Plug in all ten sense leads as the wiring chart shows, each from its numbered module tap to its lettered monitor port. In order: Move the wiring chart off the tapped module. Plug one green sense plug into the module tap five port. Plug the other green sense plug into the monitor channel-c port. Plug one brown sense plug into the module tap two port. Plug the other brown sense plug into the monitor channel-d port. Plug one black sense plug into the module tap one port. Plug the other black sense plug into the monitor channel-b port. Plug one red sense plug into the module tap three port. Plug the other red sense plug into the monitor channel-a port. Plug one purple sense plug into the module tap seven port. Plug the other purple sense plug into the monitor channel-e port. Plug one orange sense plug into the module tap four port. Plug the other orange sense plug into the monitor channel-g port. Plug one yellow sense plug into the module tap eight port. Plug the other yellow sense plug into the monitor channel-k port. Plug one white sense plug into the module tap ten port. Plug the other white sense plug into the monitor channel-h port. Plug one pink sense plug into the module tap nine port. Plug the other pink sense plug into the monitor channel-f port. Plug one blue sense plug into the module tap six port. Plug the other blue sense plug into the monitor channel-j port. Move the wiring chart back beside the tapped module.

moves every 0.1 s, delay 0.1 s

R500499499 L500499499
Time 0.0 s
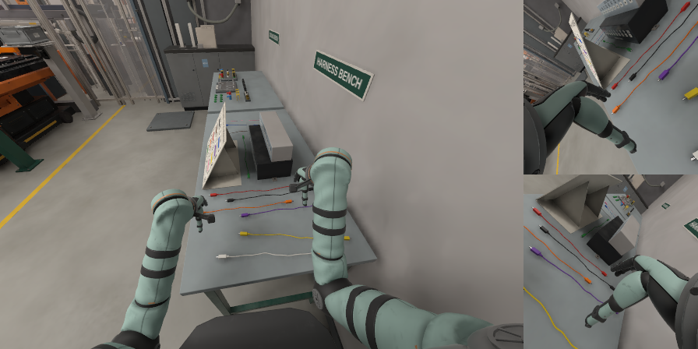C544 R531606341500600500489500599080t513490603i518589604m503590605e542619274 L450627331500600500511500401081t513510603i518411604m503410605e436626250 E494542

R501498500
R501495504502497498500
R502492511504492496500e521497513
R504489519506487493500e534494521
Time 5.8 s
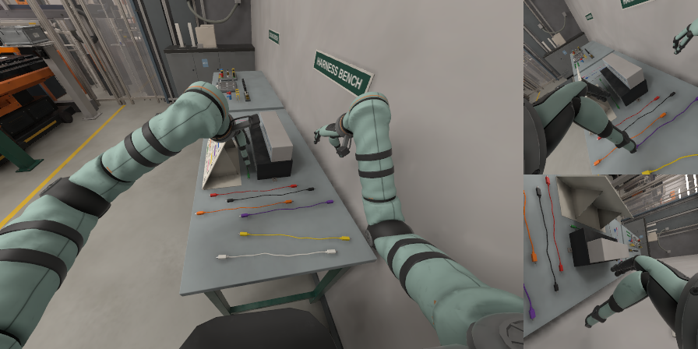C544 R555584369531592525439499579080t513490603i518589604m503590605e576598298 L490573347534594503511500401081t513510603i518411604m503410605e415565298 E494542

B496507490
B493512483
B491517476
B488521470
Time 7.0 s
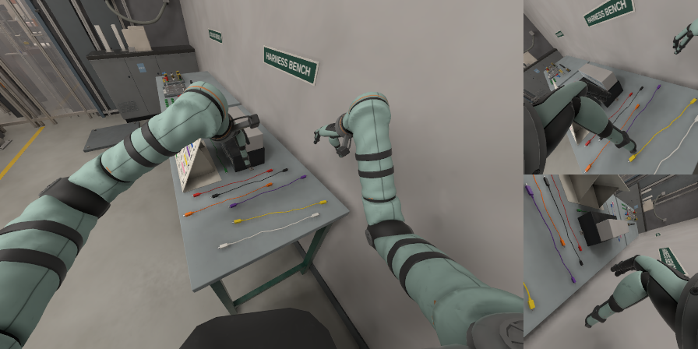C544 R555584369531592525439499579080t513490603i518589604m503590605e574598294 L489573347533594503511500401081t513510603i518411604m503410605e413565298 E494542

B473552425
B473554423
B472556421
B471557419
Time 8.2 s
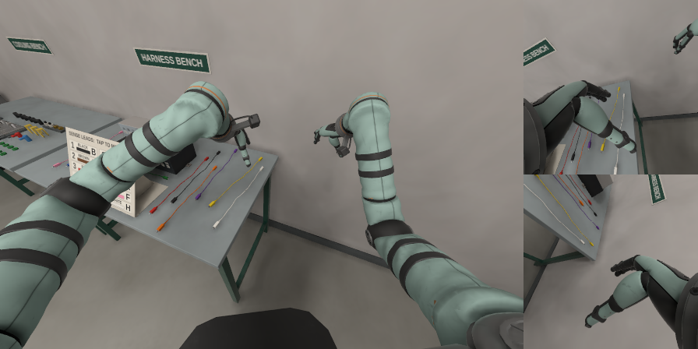C544 R555584370531592525439499579080t513490603i518589604m503590605e575598295 L490573348534594503511500401081t513510603i518411604m503410605e414565299 E494542

B475548431
B477545435
B478543440
B480539445
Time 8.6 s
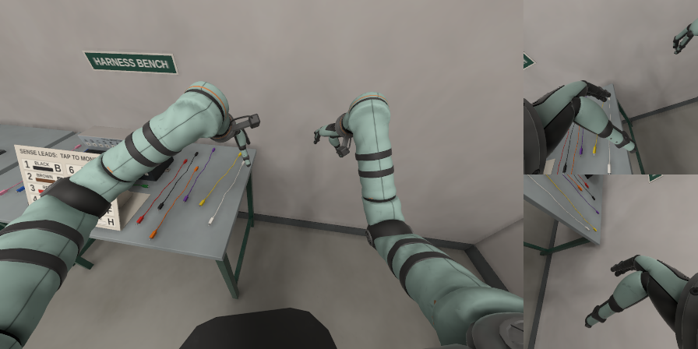C544 R555584370531592525439499579080t513490603i518589604m503590605e575598296 L490573348534594504511500401081t513510603i518411604m503410605e414565299 E494542

B482535450
B483531456
B485526462
B488522468
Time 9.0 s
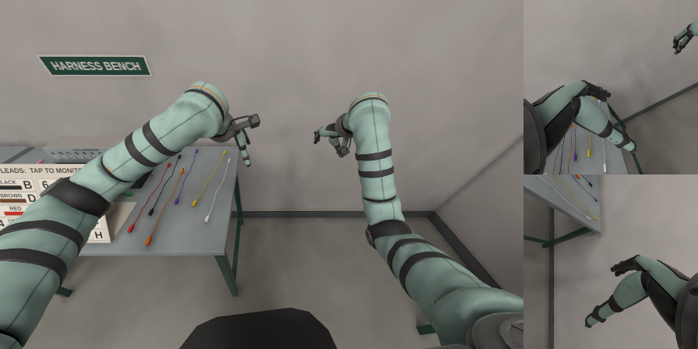C544 R555584370532592525439499579080t513490603i518589604m503590605e576598297 L490573348534594503511500401081t513510603i518411604m503410605e415565299 E494542

B490518474
B492513481
B495508488
B498504494
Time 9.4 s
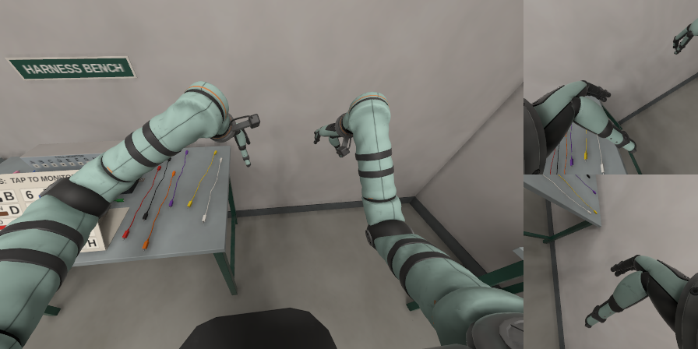C544 R555584369532592525439499579080t513490603i518589604m503590605e576598299 L490573348534594503511500401081t513510603i518411604m503410605e415565299 E494542

B500503499
B501507500
B502513500
B502519500
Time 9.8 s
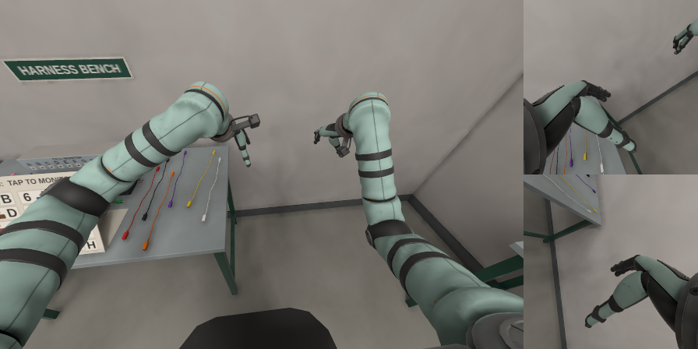C544 R554584369531592525439499579080t513490603i518589604m503590605e573598298 L489573347533594503511500401081t513510603i518411604m503410605e412565298 E494542

B502524501
B503530501
B504536500
B504541500
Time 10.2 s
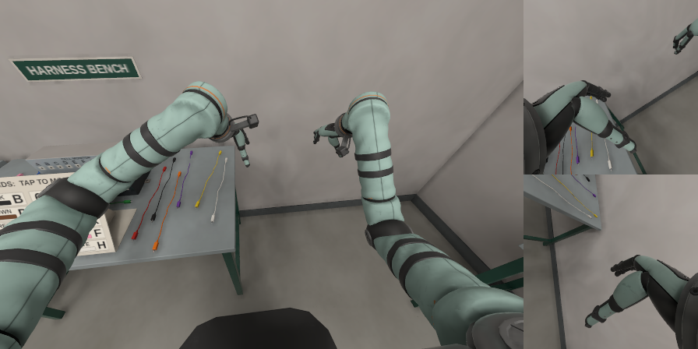C544 R554584369531592525439499579080t513490603i518589604m503590605e573598299 L489573347534594504511500401081t513510603i518411604m503410605e412565298 E494542

B504546500
B505550500
B506554500
B506558500
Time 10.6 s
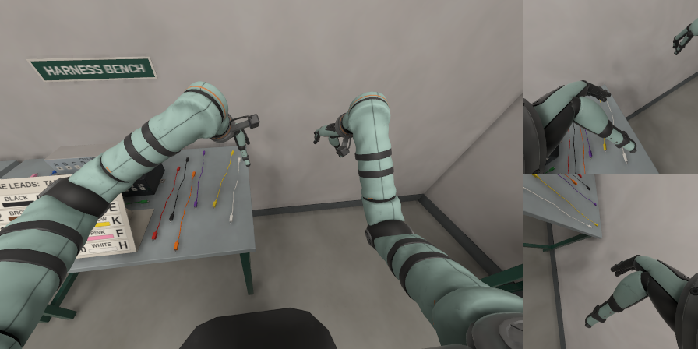C544 R554584369531592525439499579080t513490603i518589604m503590605e572598299 L489573347534594503511500401081t513510603i518411604m503410605e410565298 E494542

B506561500
B506564500
B506566500
B507568500
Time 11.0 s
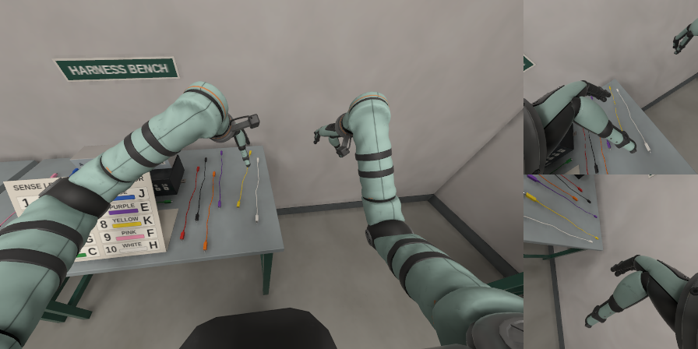C544 R555584369531592525439499579080t513490603i518589604m503590605e572598298 L489573347534594503511500401081t513510603i518411604m503410605e411565298 E494542

B507570500
B507571500
B507572501
B507571501
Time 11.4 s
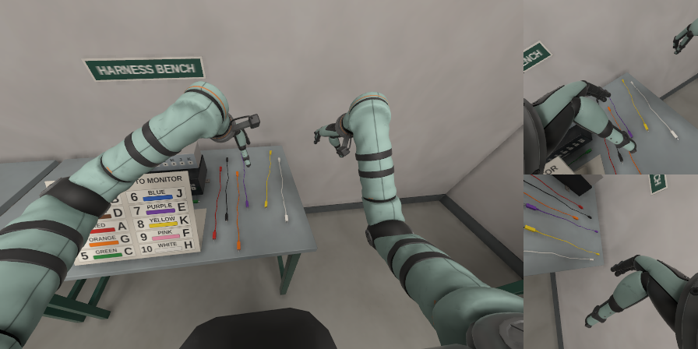C544 R555584369531592525439499579080t513490603i518589604m503590605e571598298 L490573347534594503511500401081t513510603i518411604m503410605e410565298 E494542

B507571500
B507570500
B506568500
B506565500
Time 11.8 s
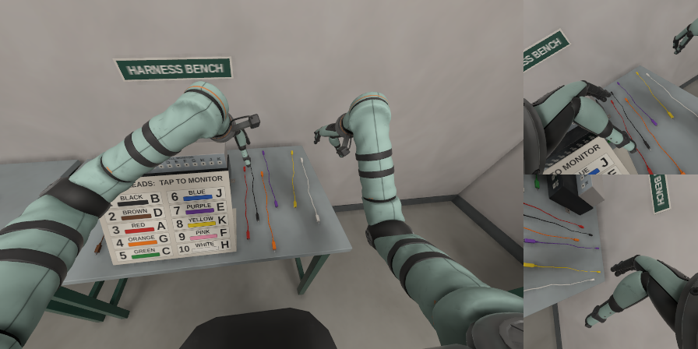C544 R555584369532592525439499579080t513490603i518589604m503590605e572598298 L490573347534594503511500401081t513510603i518411604m503410605e411565298 E494542

B506563500
B506560500
B506557500
B505553500
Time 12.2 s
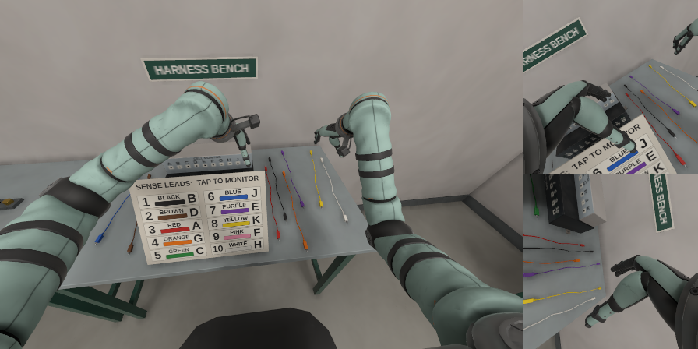C544 R555584369532592525439500579080t513490603i518589604m503590605e573598299 L490573347534594503511500401081t513510603i518411604m503410605e412565298 E494542

B505548500
B504544500
B504539500
B504534500
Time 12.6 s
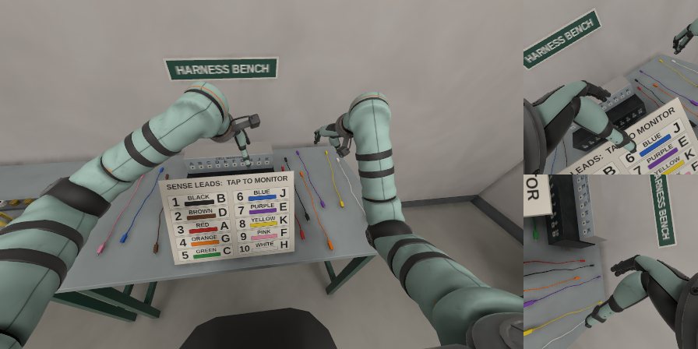C544 R555584369532592525439500579080t513490603i518589604m503590605e575598298 L490573347534594503511500401081t513510603i518411604m503410605e414565298 E494542

B503528500
B502523500
B501517500
B501511500
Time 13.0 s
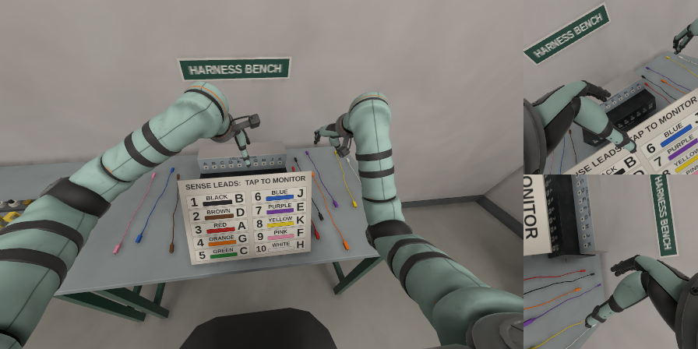C544 R555584369532591525439500579080t513490603i518589604m503590605e577598298 L490573347534594503511500401081t513510603i518411604m503410605e416565298 E494542

B501505500
hold
hold
hold
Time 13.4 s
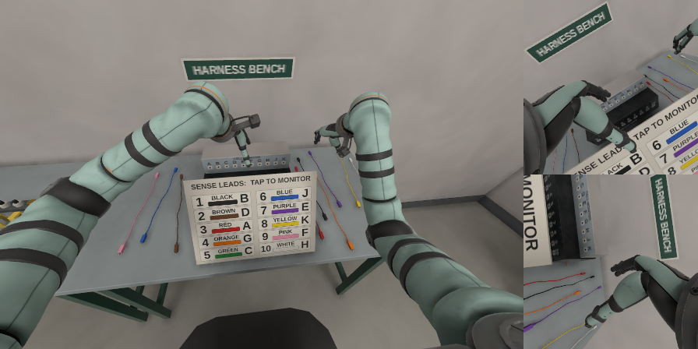C544 R555584369532592525439500579080t513490603i518589604m503590605e576598298 L490573347534594503511500401081t513510603i518411604m503410605e415565298 E494542

hold
hold
hold
hold
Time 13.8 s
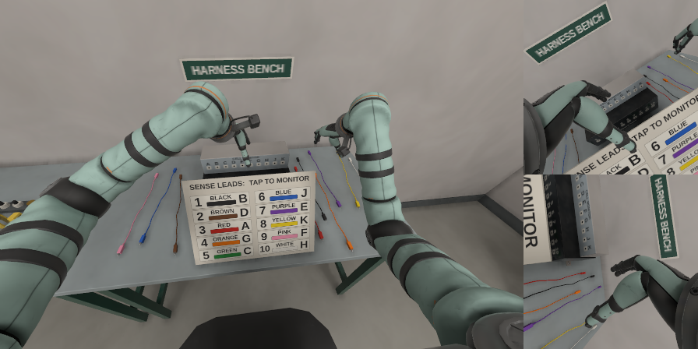C544 R555584369531592525439499579080t513490603i518589604m503590605e576598298 L490573347534594503511500401081t513510603i518411604m503410605e415565298 E494542

hold
hold
E512502
E539508
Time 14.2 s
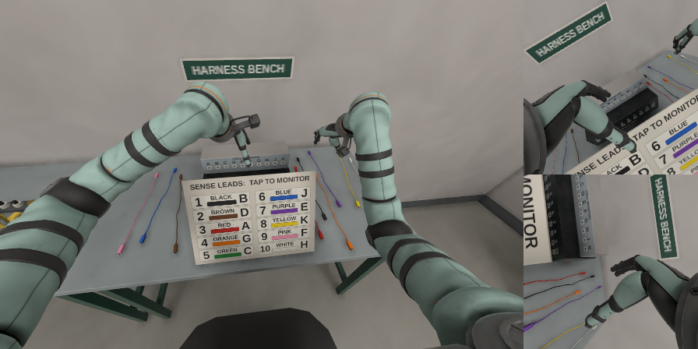C544 R555584369531592525439499579080t513490603i518589604m503590605e576598298 L490573347534594503510500401081t513510603i518411604m503410605e415565298 E494542

E570514
E593519
E598520
E582517
